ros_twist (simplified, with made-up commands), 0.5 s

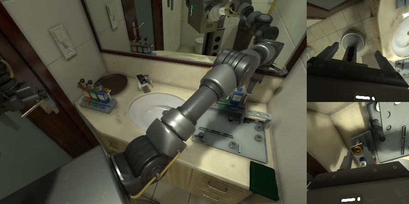R 139 -921 160, 0 0 -100, -42 91 0, 34. L 387 -22 343, 0 0 -100, 0 -100 0, 110. Base. Camera -101 -212 690, 62 -33 -71, -54 -84 -9

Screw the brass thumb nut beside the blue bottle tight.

right_twist: {linear: {x: 0.000, y: 0.001, z: 0.000}, angular: {x: -0.01, y: 0.00, z: 2.08}}
right_gripper: {position: 0.034}
left_twist: {linear: {x: 0.000, y: 0.000, z: 0.000}, angular: {x: 0.00, y: 0.00, z: 0.00}}
left_gripper: {position: 0.110}
cmd_vel: {linear: {x: 0.000, y: 0.000}, angular: {z: 0.000}}
